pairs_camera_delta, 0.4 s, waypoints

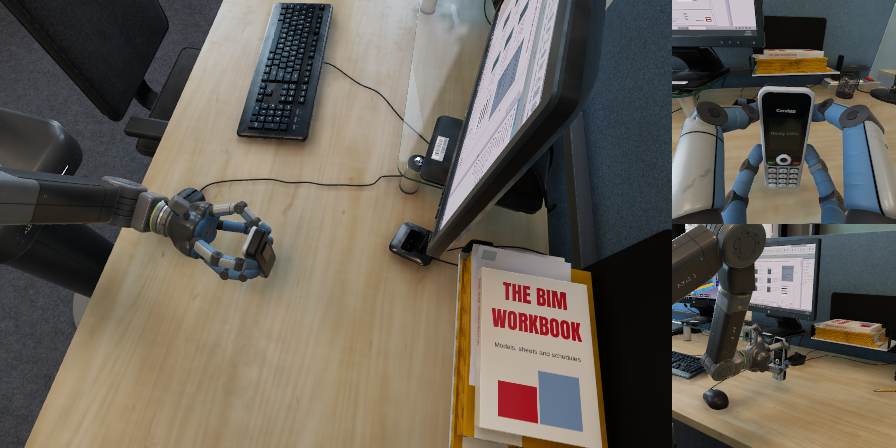R -132 45 644, 94 33 -4, -29 88 37, 62, tips 0 -39 146, 40 4 146, 2 39 146, -39 -3 146. Camera 739, 3 -40 -92

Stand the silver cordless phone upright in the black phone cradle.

position x=+18 y=-2 z=+1 rotation rx=+0.0 ry=+0.1 rz=+0.0 grip=-15 thumb thumb_x=+0 thumb_y=+14 thumb_z=-4 index index_x=-22 index_y=-13 index_z=-7 middle middle_x=-7 middle_y=-20 middle_z=-6 ring ring_x=+20 ring_y=+9 ring_z=-6
